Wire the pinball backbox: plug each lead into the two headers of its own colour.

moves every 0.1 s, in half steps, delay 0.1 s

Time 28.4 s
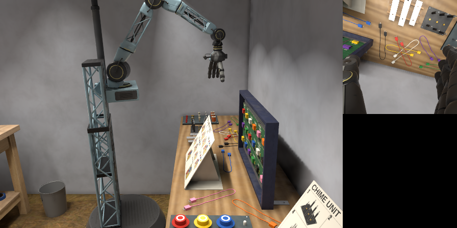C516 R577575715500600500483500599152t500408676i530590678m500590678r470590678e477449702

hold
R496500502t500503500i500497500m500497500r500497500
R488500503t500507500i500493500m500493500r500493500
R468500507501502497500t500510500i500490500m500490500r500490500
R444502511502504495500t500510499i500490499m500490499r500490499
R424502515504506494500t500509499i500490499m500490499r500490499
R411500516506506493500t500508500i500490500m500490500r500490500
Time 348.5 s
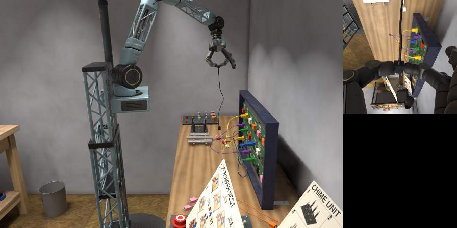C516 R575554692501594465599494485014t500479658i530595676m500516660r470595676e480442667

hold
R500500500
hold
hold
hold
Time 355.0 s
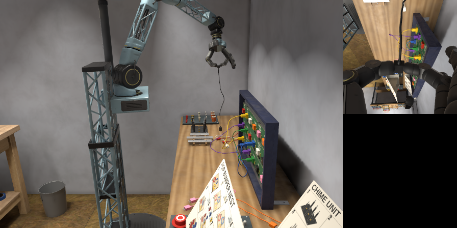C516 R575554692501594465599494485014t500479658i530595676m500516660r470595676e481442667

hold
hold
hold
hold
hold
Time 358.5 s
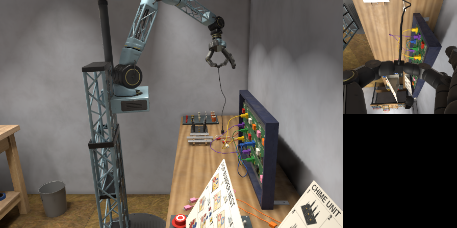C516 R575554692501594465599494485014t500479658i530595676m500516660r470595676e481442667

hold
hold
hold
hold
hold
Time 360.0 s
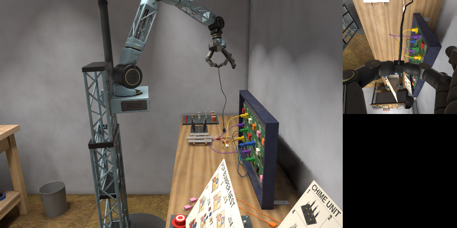C516 R575554692501594465599494485014t500479658i530595676m500516660r470595676e481442667

hold
hold
hold
hold
hold
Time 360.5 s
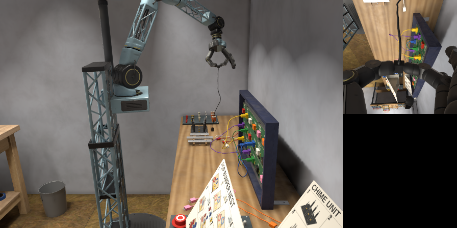C516 R575554692501594465599494485014t500479658i530595676m500516660r470595676e481442667

hold
hold
hold
hold
hold
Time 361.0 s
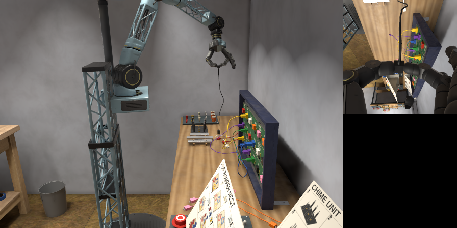C516 R575554692501594465599494485014t500479658i530595676m500516660r470595676e481442667

hold
hold
hold
hold
hold
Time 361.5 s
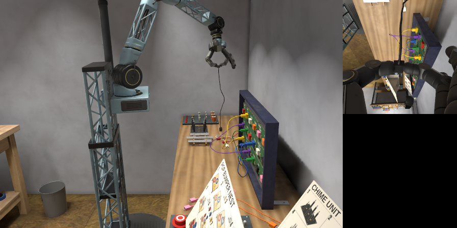C516 R575554692501594465599494485014t500479658i530595676m500516660r470595676e481442667

hold
hold
hold
hold
hold
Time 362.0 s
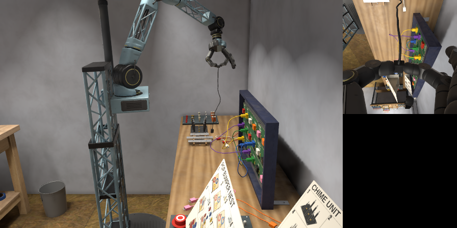C516 R575554692501594465599494485014t500479658i530595676m500516660r470595676e481442667

hold
hold
hold
hold
hold
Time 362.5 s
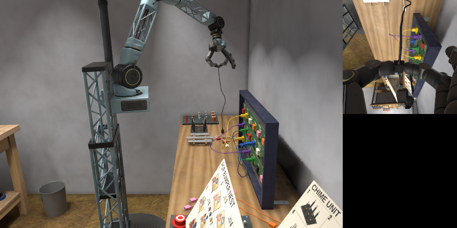C516 R575554692501594465599494485014t500479658i530595676m500516660r470595676e481442667

hold
hold
hold
hold
hold
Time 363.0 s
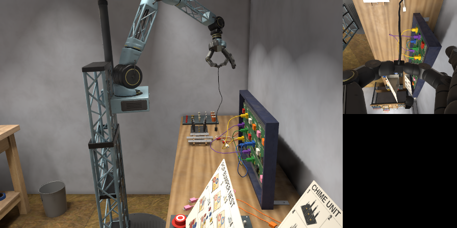C516 R575554692501594465599494485014t500479658i530595676m500516660r470595676e481442667

hold
hold
hold
hold
hold
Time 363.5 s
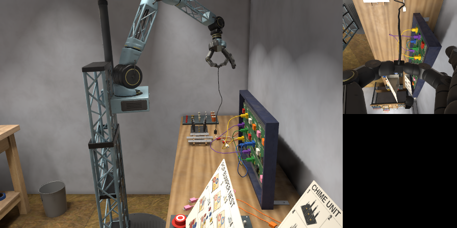C516 R575554692501594465599494485014t500479658i530595676m500516660r470595676e481442667

hold
hold
hold
hold
hold
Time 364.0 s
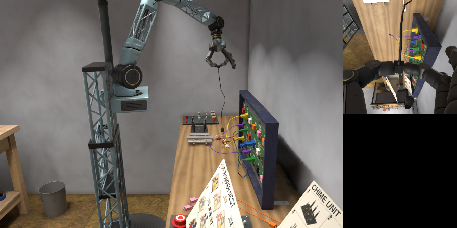C516 R575554692501594465599494485014t500479658i530595676m500516660r470595676e481442667

hold
hold
hold
hold
hold
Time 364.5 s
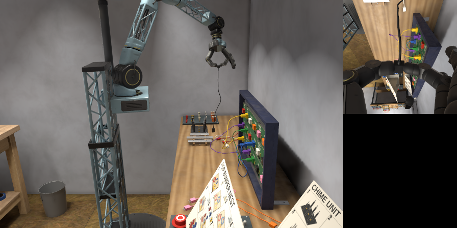C516 R575554692501594465599494485014t500479658i530595676m500516660r470595676e481442667

hold
hold
hold
hold
hold
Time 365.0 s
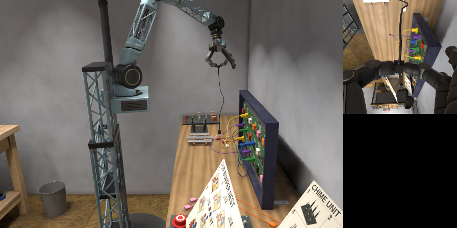C516 R575554692501594465599494485014t500479658i530595676m500516660r470595676e481442667

hold
hold
hold
hold
hold
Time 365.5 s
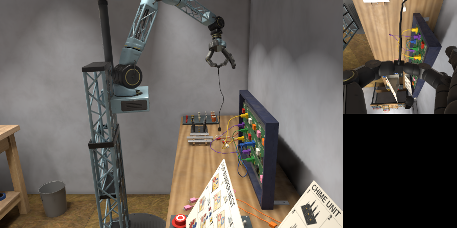C516 R575554692501594465599494485014t500479658i530595676m500516660r470595676e481442667

hold
hold
R500490500e503492501
R500474500e503476501
R500458500e500460500
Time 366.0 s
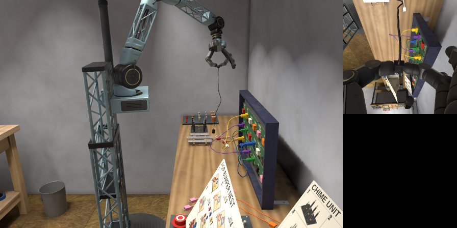C516 R575553692501594465599494485014t500479658i530595676m500516660r470595676e481440667

R499448498e499454498
R499446498e499454498
R500452500e500456500
R500464500e503458503
R500482500e506472504
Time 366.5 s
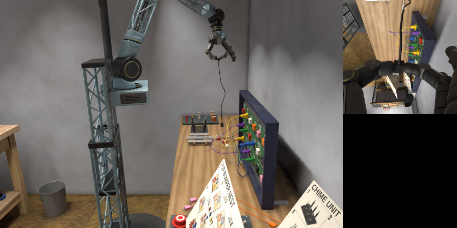C516 R575540692501594465599494485014t500479658i530595676m500516660r470595676e480429667

hold
hold
hold
hold
hold
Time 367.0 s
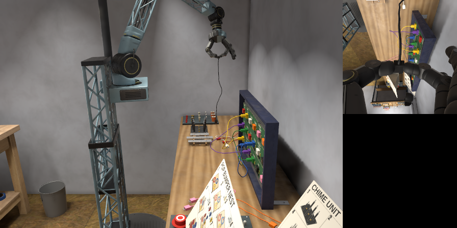C516 R575539692501594465599494485014t500479658i530595676m500516660r470595676e481427667

hold
hold
hold
hold
hold
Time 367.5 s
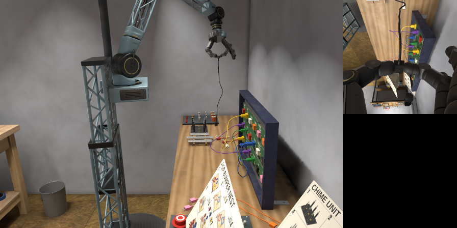C516 R575539692501594465599494485014t500479658i530595676m500516660r470595676e481427667

hold
hold
Ri500503499m500484491r500503499
Ri500510495r500510495
Ri500510495r500510495
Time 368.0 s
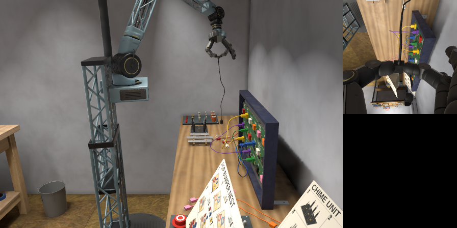C516 R575539692501594465599494485014t500479658i530596675m500516660r470597675e481427667

Ri500510495r500510494
Ri500510494r500510494
Ri500510494r500510494
Ri500509494r500509494
Ri500509493r500509493
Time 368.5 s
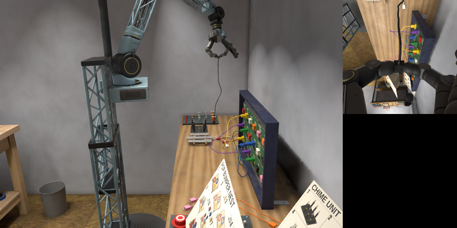C516 R575539692501594465599494485014t500479658i530612667m500516660r470613666e481427667

Ri500509493r500509493
hold
hold
hold
hold
